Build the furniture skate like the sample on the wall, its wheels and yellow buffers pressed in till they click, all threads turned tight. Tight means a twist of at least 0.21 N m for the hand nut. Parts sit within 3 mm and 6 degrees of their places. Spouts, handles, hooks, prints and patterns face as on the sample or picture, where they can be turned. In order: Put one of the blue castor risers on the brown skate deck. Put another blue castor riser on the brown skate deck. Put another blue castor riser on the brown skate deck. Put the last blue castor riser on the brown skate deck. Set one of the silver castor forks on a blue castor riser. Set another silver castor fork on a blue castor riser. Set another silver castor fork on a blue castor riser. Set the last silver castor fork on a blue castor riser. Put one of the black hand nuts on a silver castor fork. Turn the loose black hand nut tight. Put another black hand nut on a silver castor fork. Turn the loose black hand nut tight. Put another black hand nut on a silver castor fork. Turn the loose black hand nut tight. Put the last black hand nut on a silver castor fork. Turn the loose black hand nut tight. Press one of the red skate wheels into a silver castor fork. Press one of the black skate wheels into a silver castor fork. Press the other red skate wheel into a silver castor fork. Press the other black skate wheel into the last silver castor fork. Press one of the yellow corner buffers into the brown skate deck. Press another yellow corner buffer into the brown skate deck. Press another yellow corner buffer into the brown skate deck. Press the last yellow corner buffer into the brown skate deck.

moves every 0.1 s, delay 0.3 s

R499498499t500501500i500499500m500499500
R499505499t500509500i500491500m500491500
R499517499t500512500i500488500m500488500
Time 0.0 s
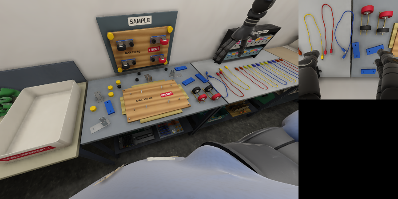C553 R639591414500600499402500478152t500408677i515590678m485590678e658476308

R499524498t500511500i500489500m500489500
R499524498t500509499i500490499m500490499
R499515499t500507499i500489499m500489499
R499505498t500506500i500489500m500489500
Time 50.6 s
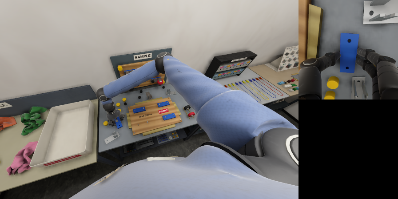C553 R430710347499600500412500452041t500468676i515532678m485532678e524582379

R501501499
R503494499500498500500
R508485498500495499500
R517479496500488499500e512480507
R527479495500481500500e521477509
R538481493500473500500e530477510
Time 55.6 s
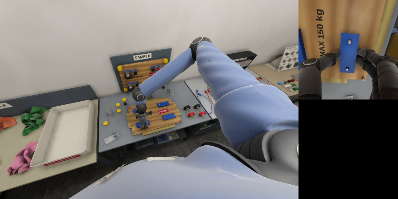C553 R487706341499600498529499404040t500469676i515532678m485531678e570565385

hold
R499500499
R499503499
R499504499
R499499499
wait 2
R500499499
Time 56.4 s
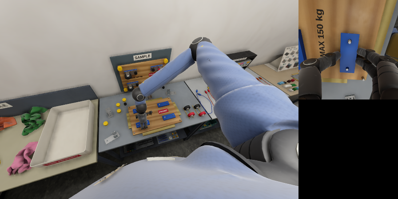C553 R487706341499600498529499404040t500469676i515532678m485531678e570565385

hold
hold
R499494499
R499489499
R499486499
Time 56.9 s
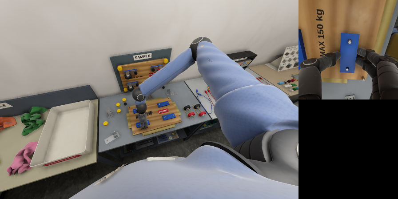C553 R487706341499600498529499404040t500469676i515532678m485531678e571565385

R500486498
R500487498
R498488499
R494492500
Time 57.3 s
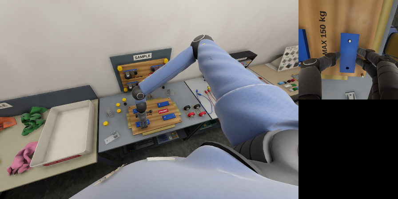C553 R487702341499600499529499404040t500469676i515532678m485531678e571563385

R490496500
R487498500
R488499500
R493499499
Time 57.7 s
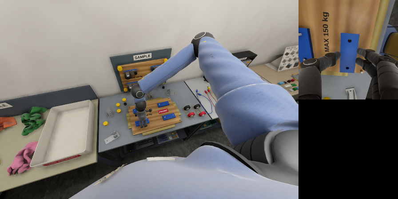C553 R486698341498600499529499404040t500469676i515532678m485531678e571560385

hold
hold
hold
hold
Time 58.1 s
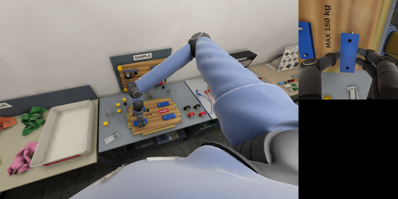C553 R482698341499600498529499404040t500469676i515532678m485531678e567560386

R501499499
R504499499
R506499499500501500500e507498499
R506499499
R505499499
